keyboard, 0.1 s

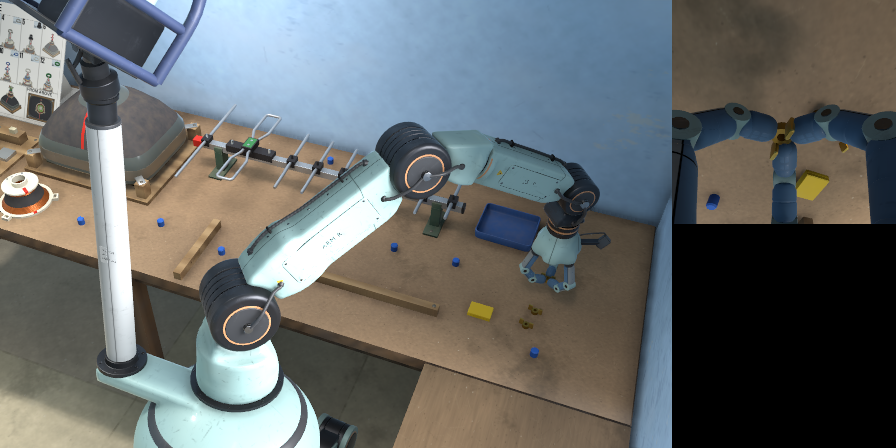R 439 1139 1065, 0 100 1, -49 1 -87, 9, tips 0 -14 132, 10 6 131, -10 6 132. Base. Camera 1915, 0 68 74, 100 0 0

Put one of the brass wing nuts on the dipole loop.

> a10 r22 w7 q4 x9
